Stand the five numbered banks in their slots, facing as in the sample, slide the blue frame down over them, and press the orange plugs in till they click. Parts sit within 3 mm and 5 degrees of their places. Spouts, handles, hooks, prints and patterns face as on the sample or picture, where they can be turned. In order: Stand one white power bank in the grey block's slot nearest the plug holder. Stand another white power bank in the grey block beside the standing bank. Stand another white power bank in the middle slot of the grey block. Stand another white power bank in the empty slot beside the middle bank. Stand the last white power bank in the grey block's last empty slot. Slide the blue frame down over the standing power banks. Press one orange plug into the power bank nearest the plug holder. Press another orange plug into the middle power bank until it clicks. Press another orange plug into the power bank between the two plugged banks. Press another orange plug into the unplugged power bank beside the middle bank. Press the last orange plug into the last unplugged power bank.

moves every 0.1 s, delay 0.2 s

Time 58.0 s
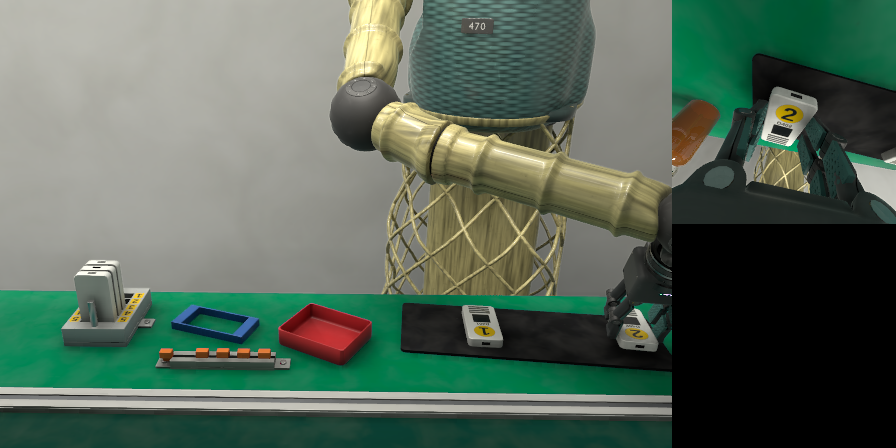C522 R610614443507587548401500516050e509549487

R459478504491500500500e450492508
R450481506490499500500e442490512
R448484507489499501500e442488514
R447486507489499501500e442488518
R447487507489499500500
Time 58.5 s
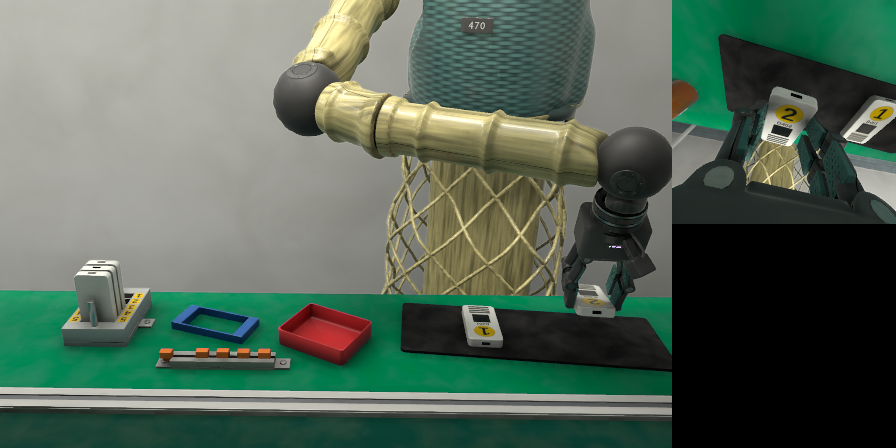C522 R588603446507595532401502515050e482543492

R447489507489499500500
R447490508489499501500e448488527
R446491508488499501500e449489531
R446492508488499501500e450490535
R446493508488499501500
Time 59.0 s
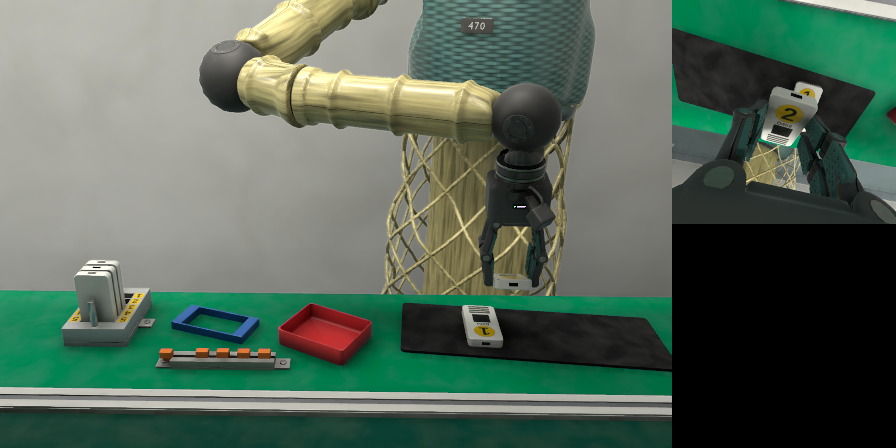C522 R555597450506600507401505511050e451536506

R447493508488499501500
R446493508489499501500e456488543
R447494509489499501500e459492547
R447495509488499501500
R446494509488499502500
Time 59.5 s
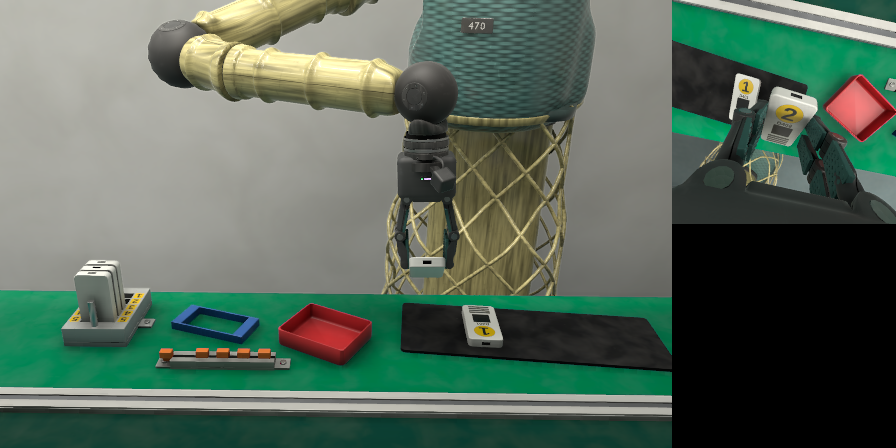C522 R526594455505599484401506508050e426530530

R446494509488500502500e467489554
R446495509488499501500e469491559
R446495509488499501500e473490559
R446495508488499501500e477490559
R446496508487499502500
